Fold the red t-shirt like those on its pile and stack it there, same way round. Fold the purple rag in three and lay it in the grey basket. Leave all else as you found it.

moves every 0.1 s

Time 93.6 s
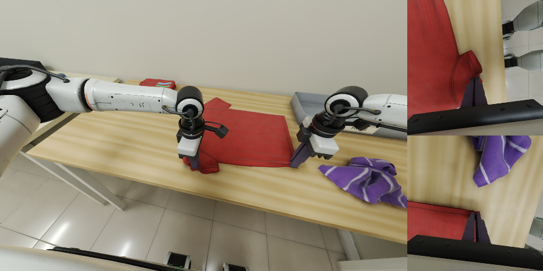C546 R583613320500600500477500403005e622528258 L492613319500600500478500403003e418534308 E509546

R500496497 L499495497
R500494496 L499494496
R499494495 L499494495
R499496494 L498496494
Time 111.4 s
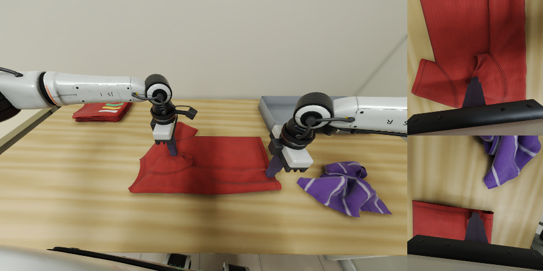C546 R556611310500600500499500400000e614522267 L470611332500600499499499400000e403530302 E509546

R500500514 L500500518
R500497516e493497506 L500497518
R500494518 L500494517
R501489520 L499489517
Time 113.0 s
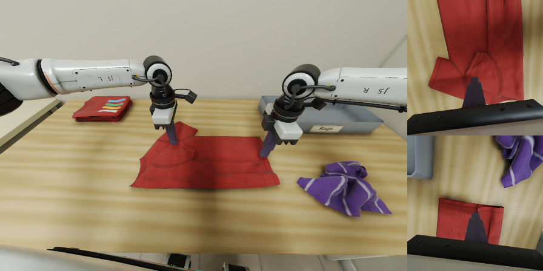C546 R553602323500600500499500400000e606519273 L470603337500600500498500400000e404528302 E509546

R488504489 L502504469
R490505490 L501505474
R492505492 L500506481
R494506495 L501506486
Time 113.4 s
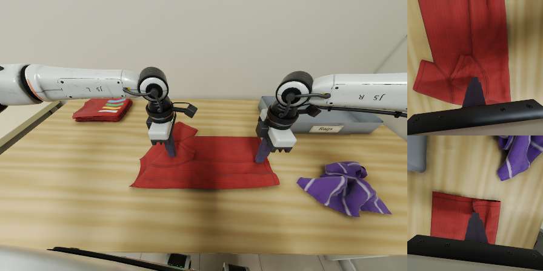C546 R548604319500600500499500400000e605519274 L471605325500600500499500400000e401527300 E509546

R495508496 L501508491
R497510497 L500510495
R498512498 L500511496
R498512498 L500512497
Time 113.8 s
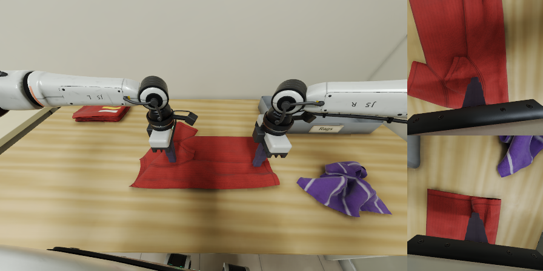C546 R547609317500600500499500400000e605521275 L471609322500600500499500400000e400529300 E509546

R498510499e499501501 L500510498
R499508500 L500507499
R499504500
hold
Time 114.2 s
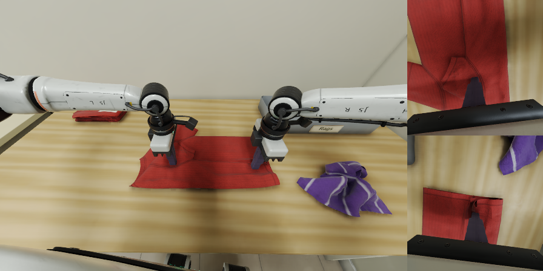C546 R546612317500600500499500400000e604522275 L471612321500600500498500400000e400531301 E509546

R500501499 L500501499
L500501498
R500501497 L500501497
R500501496 L500501496
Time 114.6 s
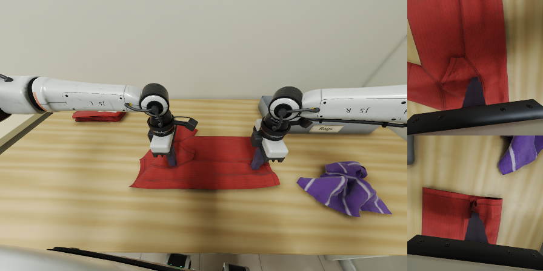C546 R546612317500600500499500400000e604521275 L471612321500600500498500400000e400531301 E509546

R500501494 L500500494
R501501493 L499500493
R501501492 L499501492
R500501491 L500501491
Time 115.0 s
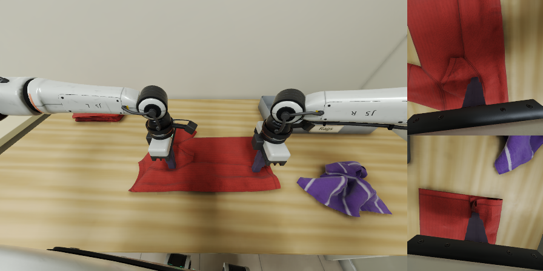C546 R546612314500600500499500400000e605521274 L471612317500600500498500400000e399531300 E509546

R500501490 L500501490
R500501490 L500500490
R501501493 L500500493
hold
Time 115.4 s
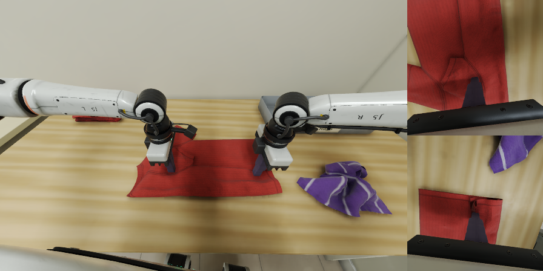C546 R546612311500600500499500400000e607521273 L471612314500600500499500400000e398531300 E509546

hold
hold
hold
R500499499 L500499500
R500498499 L500497500
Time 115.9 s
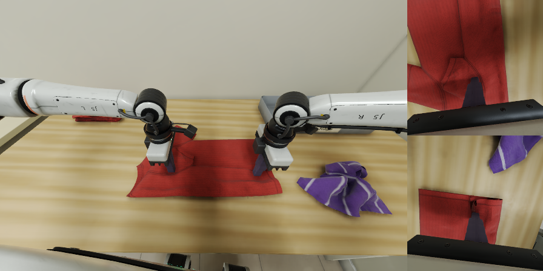C546 R546611310500600500499500400000e607521273 L471612314500600500499500400000e398531300 E509546

R500498499 L500498497e499495499
R500499498 L499499494
R500500496 L497500490
R500500495 L496500487
